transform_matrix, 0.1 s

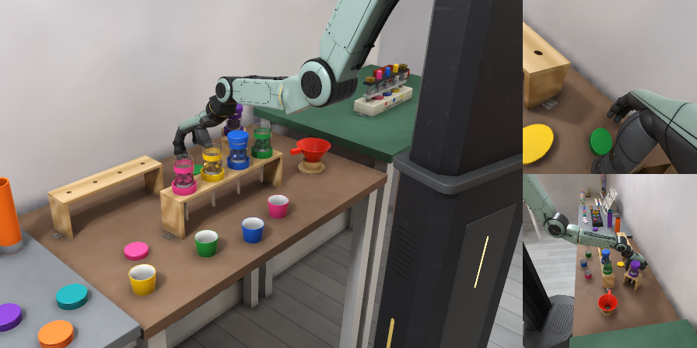R 665 127 44, 0 0 -100, 94 34 0, 84, tips 19 4 149, 31 108 150, 8 108 150, -13 48 79. Camera -603 738 733, 74 -49 -47, -54 -84 2
matrix: -0.343 0.939 0.003 0.665 0.939 0.343 0.002 0.127 0.001 0.003 -1.000 0.044; gripper: 0.084; thumb: 0.019 0.004 0.149; index: 0.031 0.108 0.150; middle: 0.008 0.108 0.150; ring: -0.013 0.048 0.079

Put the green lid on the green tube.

matrix: -0.343 0.939 0.003 0.665 0.939 0.343 0.002 0.127 0.001 0.003 -1.000 0.027; gripper: 0.074; thumb: 0.019 0.010 0.149; index: 0.031 0.101 0.150; middle: 0.008 0.101 0.150; ring: -0.013 0.049 0.079
